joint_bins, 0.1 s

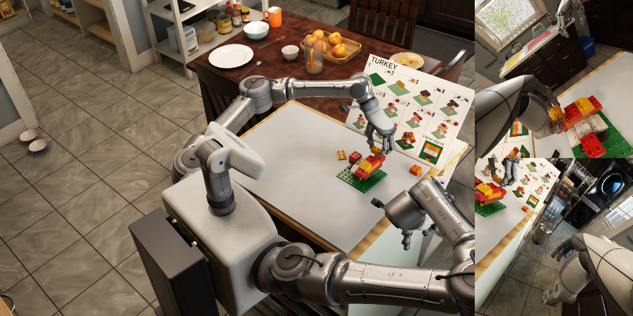R joints 104 87 -99 131 -112 59 -106, 504 -261 155, 0 0 -100, 100 0 0, 74, tips 11 6 134, 25 96 135, 7 96 135, -11 43 71. L joints 83 43 -68 78 115 -65 -38, 716 67 141, -4 0 -100, -8 100 0, 26, tips 15 -29 134, 26 -70 135, 7 -71 135, -11 -47 60. Torso joints 709. Base. Camera -313 -732 1291, 38 64 -67, 80 -59 -11

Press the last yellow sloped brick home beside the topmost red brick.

128 128 128 128 128 128 128 184 128 128 128 128 128 128 128 128 128 128 128 128 127 126 128 125 129 127 126 27 128 128 128 128 128 128 128 128 128 128 128 128 128 128 128 128
